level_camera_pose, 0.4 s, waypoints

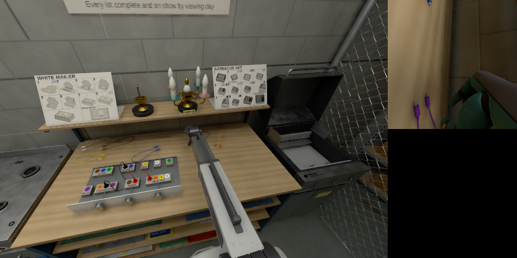R -14 729 859, 40 76 51, -78 -1 62, 8, tips 15 28 122, 15 67 123, 6 36 87, -8 31 79, -18 32 70. Base. Camera 825, 0 61 79, 100 0 0
R496682465540576551422499562008t500500500i500500500m500500500r500500500l500500500 B500500500

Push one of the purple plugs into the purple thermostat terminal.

R500692470542574553420502561009
